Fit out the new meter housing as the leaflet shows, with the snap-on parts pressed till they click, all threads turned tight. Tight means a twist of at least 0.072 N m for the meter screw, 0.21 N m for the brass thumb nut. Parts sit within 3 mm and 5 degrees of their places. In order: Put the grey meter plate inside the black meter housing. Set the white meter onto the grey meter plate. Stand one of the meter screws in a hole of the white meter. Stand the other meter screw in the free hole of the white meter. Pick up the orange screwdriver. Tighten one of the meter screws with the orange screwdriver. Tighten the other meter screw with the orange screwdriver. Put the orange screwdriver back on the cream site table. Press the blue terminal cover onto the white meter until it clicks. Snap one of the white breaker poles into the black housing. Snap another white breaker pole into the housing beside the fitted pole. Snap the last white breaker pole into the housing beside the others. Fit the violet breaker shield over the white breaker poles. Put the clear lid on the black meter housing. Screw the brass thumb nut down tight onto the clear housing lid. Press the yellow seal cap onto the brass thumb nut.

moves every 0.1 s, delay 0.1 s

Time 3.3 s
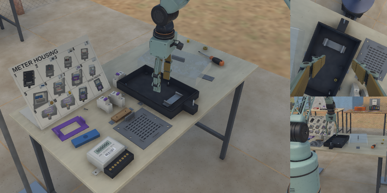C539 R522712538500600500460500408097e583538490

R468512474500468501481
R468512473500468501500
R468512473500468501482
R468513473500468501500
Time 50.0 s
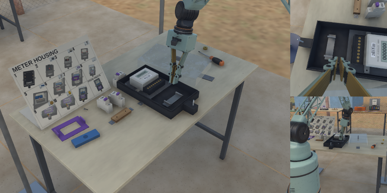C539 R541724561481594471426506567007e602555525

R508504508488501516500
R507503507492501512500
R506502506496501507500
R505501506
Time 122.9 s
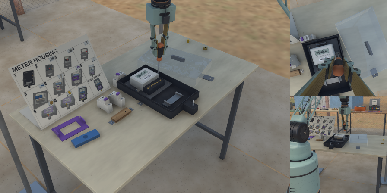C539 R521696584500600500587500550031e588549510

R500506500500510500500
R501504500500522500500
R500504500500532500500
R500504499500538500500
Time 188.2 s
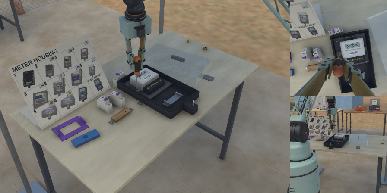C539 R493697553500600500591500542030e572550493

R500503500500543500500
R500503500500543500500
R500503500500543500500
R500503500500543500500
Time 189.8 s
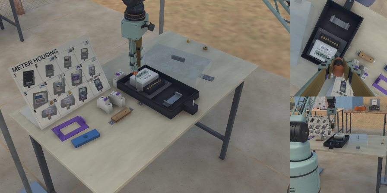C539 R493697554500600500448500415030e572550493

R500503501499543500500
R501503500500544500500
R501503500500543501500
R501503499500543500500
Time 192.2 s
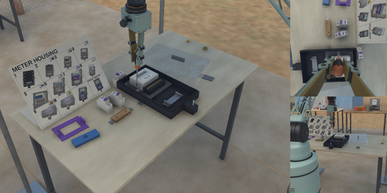C539 R494687554499600499440500580030e575546492

R536481522482509511500
R543493528479511515500
R544500528479512517500
R544503528481513518500
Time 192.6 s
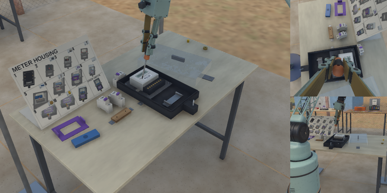C539 R511680565478594475452511587030e596542507

R544503528483514519500
R544502529484516520500
R545503530485518521500
R547504530487519521500
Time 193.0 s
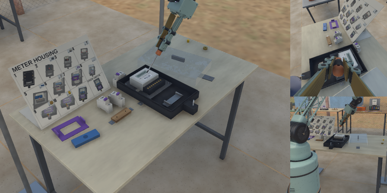C539 R528681576446576464467520592030e617544524

R549503531489521522500
R551502533491524522500
R552503534493526521500
R553503534496527519500
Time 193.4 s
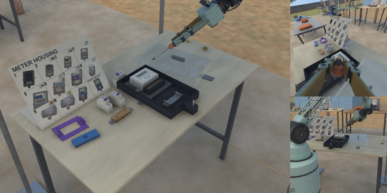C539 R547682588419553476489525596030e634546534

R553504535499529516500
R554503536501530513500
R554503536503530509500
R555503537506531506500
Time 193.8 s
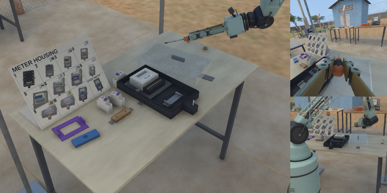C539 R572684605407531520528526592030e657549541

R555504537508531501500
R555504537509530497500
R552506535510528494500
R548510532510526492500
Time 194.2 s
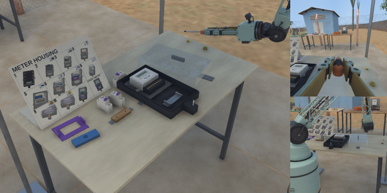C539 R596686620424526559564515576030e663549542

R537519525508521492500
R525526517506515494500
R514532511504510496500
R507534507503506498500
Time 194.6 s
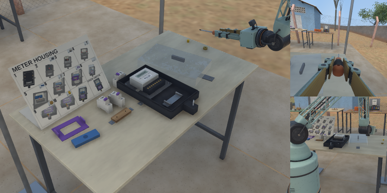C539 R609696628441526577580502560030e660557547

R502536504501503499500
R499537502
R498536500500501500500
R499536499
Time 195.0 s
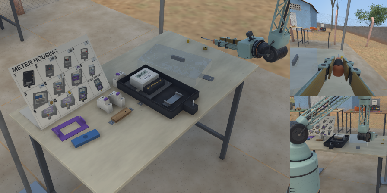C539 R610709629444526579581500558030e658568554

R499536500
R500536500
R500531500
R500525499500499500509
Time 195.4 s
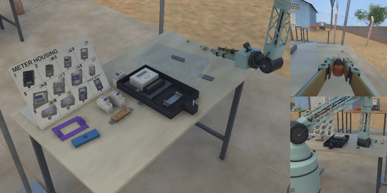C539 R610724629444526579582500558030e657583562

R499518499
R500514500
R500512500
R500513500
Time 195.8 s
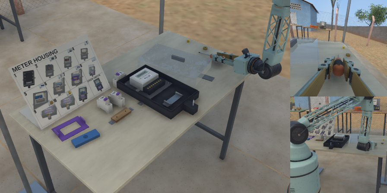C539 R610733629443525579581500558031e657593567

R500513500
R500512500
R500508500
R500503500500501499500
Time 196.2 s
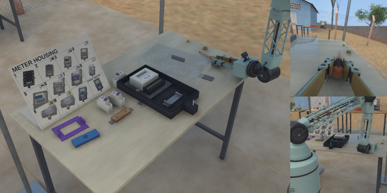C539 R610737629443525578581500558031e657597568

hold
hold
R500500500500500500524
hold
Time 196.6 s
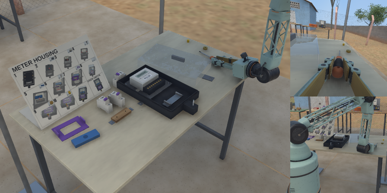C539 R610737629444526579582500558030e656598568

hold
hold
hold
hold
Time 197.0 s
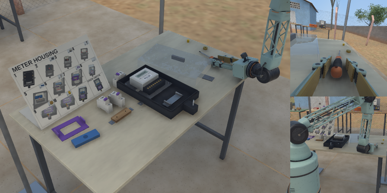C539 R610737629444526579582500558055e656598568

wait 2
R500490500
R500479500
R500466500
R498461498499499500503
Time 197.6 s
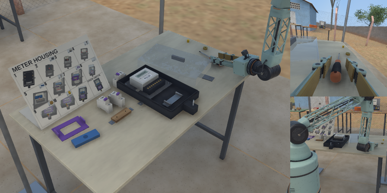C539 R610732629444525579582500558055e656594567

R490463491498495501500
R479471481497491502508
R466485469496485503500
R455494460495480503505
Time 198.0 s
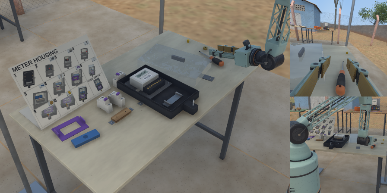C539 R601717621435527571575504566063e656576559

R451501456495477503500
R450501454496476502505
R451501454496475502500
R450501454497473501504
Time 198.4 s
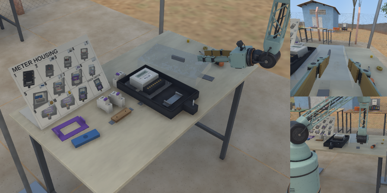C539 R583717605419529550555509583073e653575558

R451501455498473500500
R451501454499472499506
R450500454501471498500
R451501455502471497504
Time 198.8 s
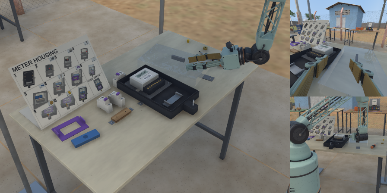C539 R560717584406531513517510598083e643574556

R451501454504471497500
R451500454505471496505
R452501454507470495500
R452501454509470494505
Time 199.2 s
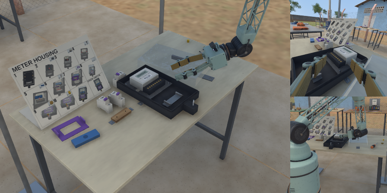C539 R540717565410537477477503597092e627573551

R451501455510470494500
R451500455512471494505
R451501455513471494500
R452501455514472493505
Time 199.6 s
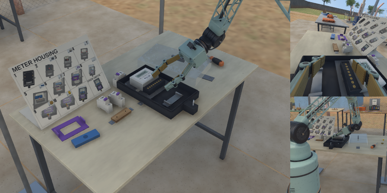C539 R519717546430551449438492578102e605571539

R452501456516472493500
R452499455517472494505
R452500456518473495500
R452500456518474495505
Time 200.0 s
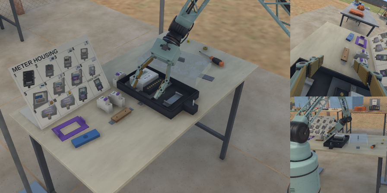C539 R499718527460569440411485542112e582568521

R452500456519475496500
R452501455519475497505
R452501455520476497500
R451501456520477498505
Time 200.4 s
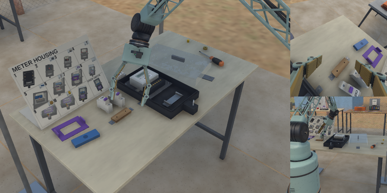C539 R482718511483584448402484507123e567567504

R452500456521478499500
R452500457521478500505
R452500456520478501500
R452501456520479502504
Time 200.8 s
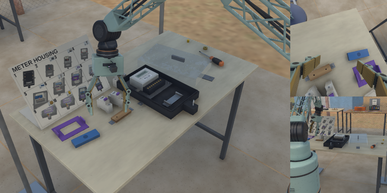C539 R458718491500597475407491465133e546567473

R456505459519481503500
R461509464516484503500
R472520476512489503500
R485529487507494502500
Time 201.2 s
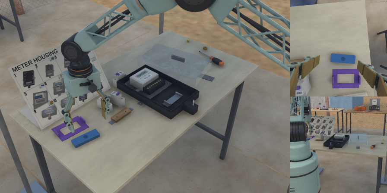C539 R443720477502600496417499444137e538571456

R495531495
R499526499
R502514501
R502505501
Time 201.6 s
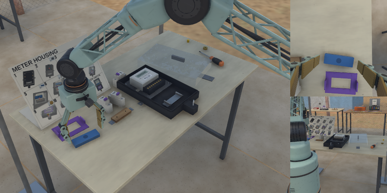C539 R440732475501600500419501441137e533578451

R501500500500500501500
R500500500
R500501500
R499505501
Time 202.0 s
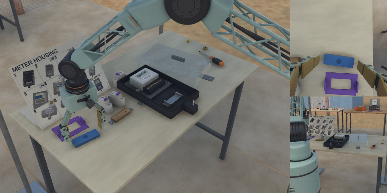C539 R440732475500600500419500441137e533578451

R498510500
R499513500
R500511500
R500507500
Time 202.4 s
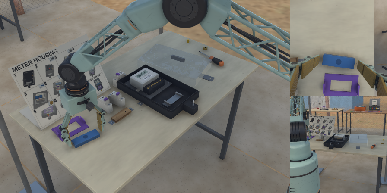C539 R440736475500600500419500441137e531581452

hold
R500500500
R500500500500500500460
R500501500500500500460
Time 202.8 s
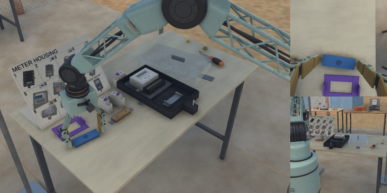C539 R440737475500600500419500441137e531581452

R500500500500500500460
R500500500500500500460
R500500500500500500460
R500500500500500500490
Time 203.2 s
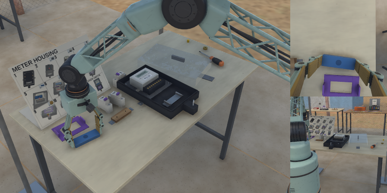C539 R440737475500600500419500441116e531581452

R500500500500500500490
R500500500500500500490
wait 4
R500490500
R501479502
R506467507
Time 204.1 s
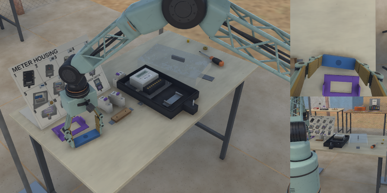C539 R440736475500600500419500441116e532580452

R514464515500499500500
R526470530500498499500
R537481543499497499500
R543492550499497499500
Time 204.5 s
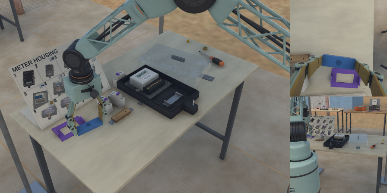C539 R446722481499600501420500440116e539569454

R545495552499497499500
R544495552500497498500
R544496552501497498500
R545495551501497498500
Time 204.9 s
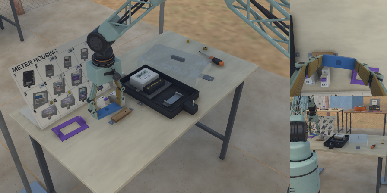C539 R464720503499600499423498436116e549560468

R545495551501497499500
R545496552501496499500
R545495551501496498500
R544496551501497498500
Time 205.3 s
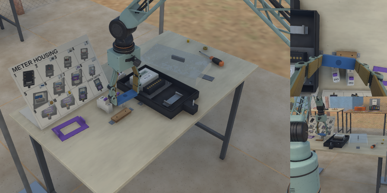C539 R483718524498600499427498432116e561554481

R544496551501497498500
R544495552501497499500
R543496551501497499500
R539503545501497499500
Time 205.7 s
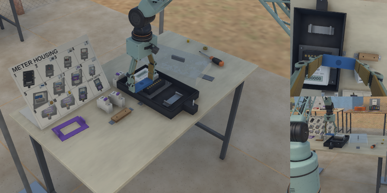C539 R502716546499600499430499428116e572551494

R531511536
R518518521
R507520508
R500514500502499499500
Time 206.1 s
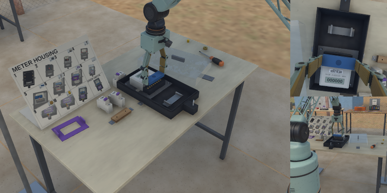C539 R515720561499600498432498427116e578554505

hold
hold
hold
R500503500
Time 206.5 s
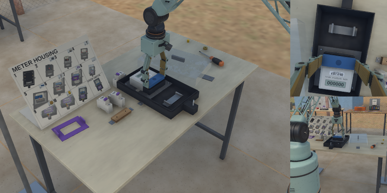C539 R515723561500600500433500426116e577555504

R500506500
R500508500
R500507500
hold
